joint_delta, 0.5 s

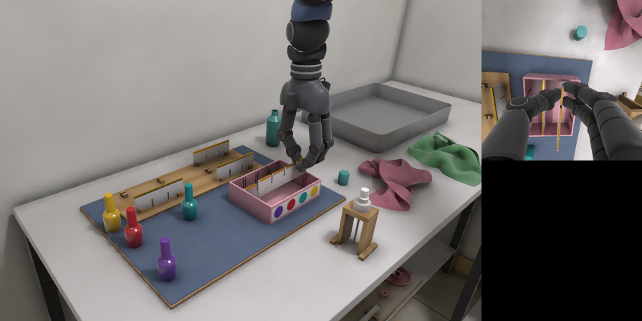R joints 115 21 -122 107 -64 20 -31, 706 -62 92, -8 -3 -100, -92 -39 8, 0, tips 0 -11 176, 15 10 178, -15 10 178. Torso joints 577. Camera 65 333 486, 82 -32 -48, -35 -93 3

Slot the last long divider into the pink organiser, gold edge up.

R491500497498503492499500t500511495i500493497m500492497
